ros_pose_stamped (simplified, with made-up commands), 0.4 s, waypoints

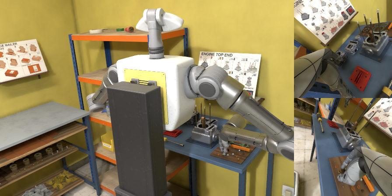R 407 -139 37, -4 3 -100, 73 68 0, 10, tips 15 32 134, 17 69 135, 7 47 81, -10 44 71. L 505 296 181, 0 0 -100, -91 41 0, 104, tips 9 10 133, 25 -112 135, 6 -113 135, -11 -113 131. Base. Camera -872 -707 817, 73 61 -31, 62 -78 -8
right_pose: {position: {x: 0.4065, y: -0.1387, z: 0.0370}, orientation: {x: -0.398, y: -0.917, z: -0.008, w: 0.023}}
right_gripper: {position: 0.0095}
right_thumb: {thumb_x: 0.0155, thumb_y: 0.0321, thumb_z: 0.1345}
right_index: {index_x: 0.0166, index_y: 0.0687, index_z: 0.1351}
right_middle: {middle_x: 0.0068, middle_y: 0.0471, middle_z: 0.0805}
right_ring: {ring_x: -0.0103, ring_y: 0.0438, ring_z: 0.0711}
left_pose: {position: {x: 0.5046, y: 0.2960, z: 0.1812}, orientation: {x: 0.545, y: -0.839, z: -0.001, w: 0.002}}
left_gripper: {position: 0.1037}
left_thumb: {thumb_x: 0.0088, thumb_y: 0.0100, thumb_z: 0.1331}
left_index: {index_x: 0.0249, index_y: -0.1124, index_z: 0.1349}
left_middle: {middle_x: 0.0065, middle_y: -0.1127, middle_z: 0.1353}
left_ring: {ring_x: -0.0114, ring_y: -0.1132, ring_z: 0.1313}
base: {forward: 0.0000, left: 0.0000, turn_left: 0.000}

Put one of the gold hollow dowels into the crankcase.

right_pose: {position: {x: 0.4048, y: -0.1376, z: 0.0266}, orientation: {x: -0.398, y: -0.917, z: -0.008, w: 0.022}}
right_gripper: {position: 0.0097}
right_thumb: {thumb_x: 0.0151, thumb_y: 0.0316, thumb_z: 0.1345}
right_index: {index_x: 0.0157, index_y: 0.0695, index_z: 0.1354}
right_middle: {middle_x: 0.0067, middle_y: 0.0469, middle_z: 0.0807}
right_ring: {ring_x: -0.0103, ring_y: 0.0440, ring_z: 0.0712}
left_pose: {position: {x: 0.5048, y: 0.2959, z: 0.1811}, orientation: {x: 0.545, y: -0.839, z: -0.001, w: 0.002}}
left_thumb: {thumb_x: 0.0088, thumb_y: 0.0099, thumb_z: 0.1331}
left_index: {index_x: 0.0249, index_y: -0.1125, index_z: 0.1348}
left_middle: {middle_x: 0.0065, middle_y: -0.1125, middle_z: 0.1353}
base: {forward: -0.0001, left: 0.0000, turn_left: 0.000}
